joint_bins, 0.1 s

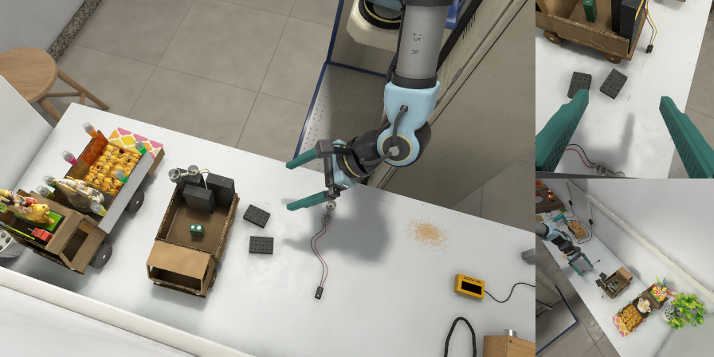R joints 7 32 17 116 -70 53 -46, 672 -225 151, 19 -62 -76, -95 -30 1, 80. Torso joints 630. Camera 965 -191 816, -40 -12 -91, -30 95 1

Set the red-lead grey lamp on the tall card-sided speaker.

121 136 128 122 136 136 141 255 128
